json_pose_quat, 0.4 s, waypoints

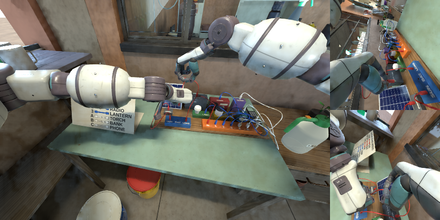R 785 -12 296, 0 0 -100, 54 84 0, 0, tips 24 48 134, 28 64 136, 9 56 80. L 756 3 198, 71 9 -69, -20 98 -8, 0, tips 22 -45 152, 24 -70 154, 9 -54 83. Base. Camera 230 12 586, 75 10 -66, 14 -99 0
{"right": {"position": [0.785, -0.012, 0.296], "rotation": [0.001, -0.282, -0.959, 0.001], "gripper": 0.000, "thumb": [0.024, 0.048, 0.134], "index": [0.028, 0.064, 0.136], "middle": [0.009, 0.056, 0.080]}, "left": {"position": [0.756, 0.003, 0.198], "rotation": [0.391, -0.108, 0.914, 0.001], "gripper": 0.000, "thumb": [0.022, -0.045, 0.152], "index": [0.024, -0.070, 0.154], "middle": [0.009, -0.054, 0.083]}, "base": [0.000, 0.000, 0.000]}

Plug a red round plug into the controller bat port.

{"right": {"thumb": [0.024, 0.053, 0.131], "index": [0.029, 0.060, 0.133], "middle": [0.009, 0.056, 0.079]}, "left": {"gripper": 0.012, "thumb": [0.021, -0.035, 0.153], "index": [0.023, -0.080, 0.155], "middle": [0.009, -0.054, 0.092]}}
